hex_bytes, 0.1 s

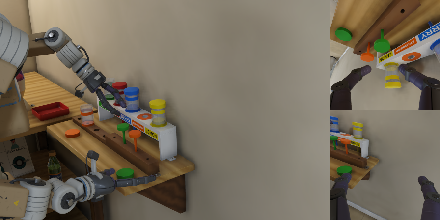R -121 628 1145, 63 21 75, 78 -16 -61, 126, tips 0 -74 146, 0 74 147. L -175 575 1505, 63 76 -12, 19 0 98, 53, tips 0 35 146, 0 -35 146. Base. Camera 741, -2 36 93, 100 4 0

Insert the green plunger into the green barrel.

80080080080080080000080080080080080080086C7EE894800800800949800800800800800800800800800
